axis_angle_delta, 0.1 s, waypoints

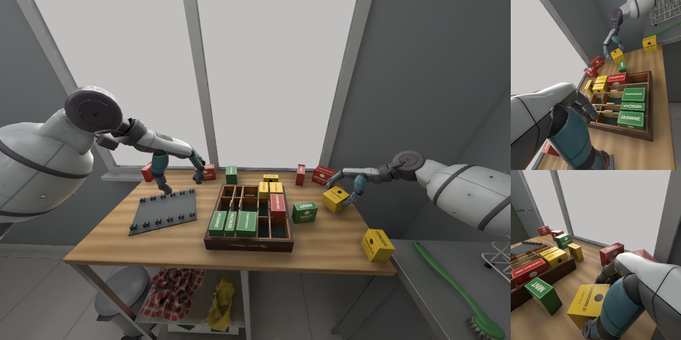R 753 -305 973, -31 54 -78, 87 49 0, 61, tips 21 16 153, 30 97 155, 6 98 154. L 622 231 1123, 0 1 -100, -64 77 0, 66, tips 22 -15 153, 30 -101 155, 5 -101 154. Base. Head 2 32. Camera 222 3 1424, 85 3 -53, 3 -100 0

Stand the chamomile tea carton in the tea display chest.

right position: -0.2 0.6 1.4; rotation: -0.87 -0.49 0.00 25.1; gripper: 4.7; thumb: 0.1 2.2 -0.3; index: 0.0 -1.5 -0.2; middle: 0.0 -0.9 -0.2
left position: 0.0 0.0 0.0; rotation: 0.28 -0.75 0.60 0.4; gripper: 6.6; thumb: 0.0 0.0 0.0; index: 0.0 0.0 0.0; middle: 0.0 0.0 0.0
base: 0.0 0.0 0.0
head: -0.6 0.2
